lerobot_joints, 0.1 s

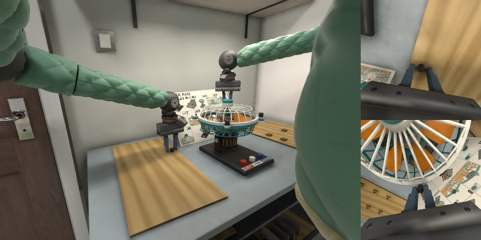R joints 88 43 -100 103 -94 79 -89, 778 -182 984, 0 0 -100, 51 86 0, 15. L joints 77 35 -102 99 75 -72 81, 749 107 823, 0 0 -100, -25 97 0, 31. Torso joints 762. Base. Camera 66 250 1139, 93 -26 -26, -28 -96 -3
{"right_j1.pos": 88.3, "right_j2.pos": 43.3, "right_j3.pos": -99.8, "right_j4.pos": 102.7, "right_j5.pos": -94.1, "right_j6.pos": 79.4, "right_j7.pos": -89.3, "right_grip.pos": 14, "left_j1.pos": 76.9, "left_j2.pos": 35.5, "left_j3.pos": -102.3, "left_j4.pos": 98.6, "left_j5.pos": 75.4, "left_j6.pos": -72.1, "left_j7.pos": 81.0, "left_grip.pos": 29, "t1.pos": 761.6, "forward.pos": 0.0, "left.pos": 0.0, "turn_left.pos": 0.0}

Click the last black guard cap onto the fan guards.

{"right_j1.pos": 88.1, "right_j2.pos": 43.2, "right_j3.pos": -99.9, "right_j4.pos": 102.6, "right_j5.pos": -94.3, "right_j6.pos": 79.3, "right_j7.pos": -89.3, "right_grip.pos": 0, "left_j1.pos": 76.9, "left_j2.pos": 35.4, "left_j3.pos": -102.2, "left_j4.pos": 98.4, "left_j5.pos": 75.4, "left_j6.pos": -72.1, "left_j7.pos": 80.9, "left_grip.pos": 0, "t1.pos": 761.2, "forward.pos": 0.0, "left.pos": 0.0, "turn_left.pos": 0.0}
